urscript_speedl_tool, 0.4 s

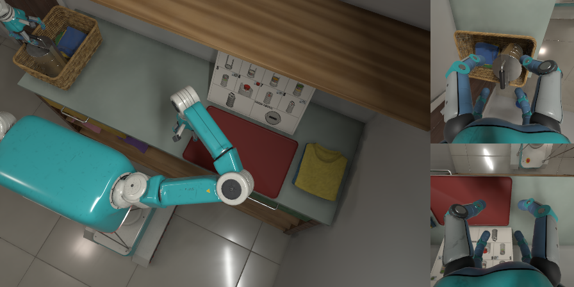R -92 1060 447, 0 100 1, -35 -1 94, 73, tips 0 -44 124, 43 0 124, 0 43 124, -43 0 124. L -702 999 817, 9 97 21, 40 16 -90, 77, tips 0 46 123, 45 0 124, 0 -44 124, -44 0 124. Base. Camera 1330, 0 94 34, 100 0 0

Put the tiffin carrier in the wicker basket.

speedl(in_tool([0.006, -0.005, -0.007, 0.00, 0.00, 0.00]), a=5) # right
rq_move(0) # right
set_thumb([0.000, -0.043, 0.001]) # right
set_index([0.045, 0.000, -0.001]) # right
set_middle([0.000, 0.046, -0.001]) # right
set_ring([-0.046, 0.000, -0.001]) # right
speedl(in_tool([0.020, 0.056, -0.008, -0.02, -0.03, -0.01]), a=5) # left
rq_move(0) # left
set_thumb([0.000, 0.041, -0.001]) # left
set_index([0.040, 0.000, -0.001]) # left
set_middle([0.000, -0.040, -0.001]) # left
set_ring([-0.041, 0.000, -0.001]) # left
set_base([0.000, 0.000, 0.000])
